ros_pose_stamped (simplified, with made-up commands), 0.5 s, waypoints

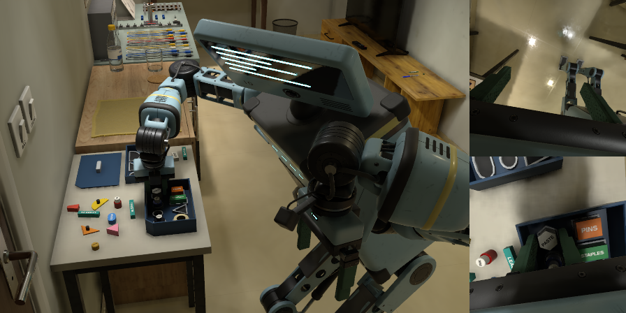R 419 -338 814, -5 -26 -97, -98 20 0, 35. L 297 362 1095, 0 0 -100, 0 -100 0, 110. Base. Camera 636 839 1641, -32 -80 -52, -93 37 0
right_pose: {position: {x: 0.4188, y: -0.3376, z: 0.8142}, orientation: {x: 0.627, y: -0.768, z: 0.084, w: 0.102}}
right_gripper: {position: 0.0349}
left_pose: {position: {x: 0.2972, y: 0.3615, z: 1.0952}, orientation: {x: 1.000, y: 0.000, z: 0.000, w: 0.001}}
left_gripper: {position: 0.1100}
base: {forward: 0.0000, left: 0.0000, turn_left: 0.000}

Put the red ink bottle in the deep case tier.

right_pose: {position: {x: 0.4189, y: -0.3377, z: 0.8364}, orientation: {x: 0.627, y: -0.768, z: 0.084, w: 0.100}}
right_gripper: {position: 0.0288}
base: {forward: -0.0005, left: -0.0007, turn_left: 0.000}
